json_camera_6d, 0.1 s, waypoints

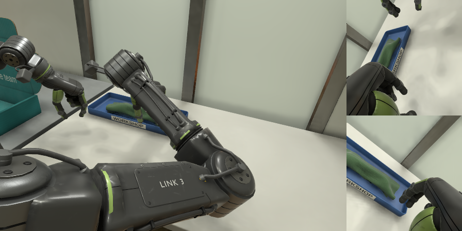R -80 -11 707, -1 77 64, 36 -59 72, 52, tips 15 13 125, 24 80 126, 6 81 126, -10 40 66, -21 39 59. L -307 -4 745, -6 85 53, -93 14 -34, 18, tips 15 -24 124, 15 -70 125, 7 -44 74, -10 -40 66, -21 -39 60. Base. Camera 499, 6 -85 -52
{"right": {"position": [-0.080, -0.011, 0.707], "rotation": [-0.932, -0.242, 0.271, 0.363, -0.595, 0.717], "gripper": 0.052, "thumb": [0.015, 0.013, 0.125], "index": [0.024, 0.080, 0.126], "middle": [0.006, 0.081, 0.126], "ring": [-0.010, 0.040, 0.066], "little": [-0.021, 0.039, 0.059]}, "left": {"position": [-0.307, -0.004, 0.745], "rotation": [0.362, 0.510, -0.780, -0.930, 0.141, -0.340], "gripper": 0.018, "thumb": [0.015, -0.024, 0.124], "index": [0.015, -0.070, 0.125], "middle": [0.007, -0.044, 0.074], "ring": [-0.010, -0.040, 0.066], "little": [-0.021, -0.039, 0.060]}, "base": [0.000, 0.000, 0.000]}

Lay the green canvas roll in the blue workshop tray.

{"done": true}
